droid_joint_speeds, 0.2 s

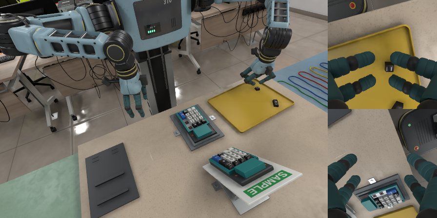R joints 117 64 -117 130 -83 80 88, 368 -214 135, 0 0 -100, -90 43 0, 70, tips 19 -43 131, 19 43 131, -19 43 131, -19 -43 131. L joints 85 68 -102 111 -93 83 119, 392 306 33, -17 3 -99, 24 97 -1, 17, tips 19 17 109, 19 -16 109, -19 -16 109, -19 16 109. Torso joints 702. Base. Camera 817 -248 543, -67 18 -72, 39 91 -13

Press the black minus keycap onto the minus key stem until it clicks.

[0.00, 0.00, 0.00, 0.00, 0.00, 0.00, 0.00, 0.37, 0.000, 0.000, 0.000, 0.000, 0.000, 0.000, 0.000, 0.000, 0.000, 0.000, 0.000, 0.000, -0.15, -0.03, -0.05, -0.11, -0.09, -0.17, -0.06, 0.85, 0.000, 0.000, 0.000, 0.000, 0.000, 0.000, 0.000, 0.000, 0.000, 0.000, 0.000, 0.000, 0.000, 0.000, 0.000, 0.00]
